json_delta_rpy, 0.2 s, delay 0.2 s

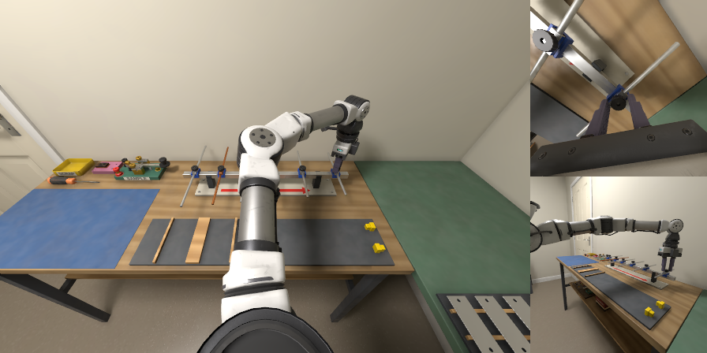R 818 -272 912, -1 -2 -100, 84 -54 0, 33. Base. Head 0 42. Camera 254 0 1368, 74 0 -67, 0 -100 0

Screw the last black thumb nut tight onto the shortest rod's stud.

{"arm": {"grip": 0.14}}
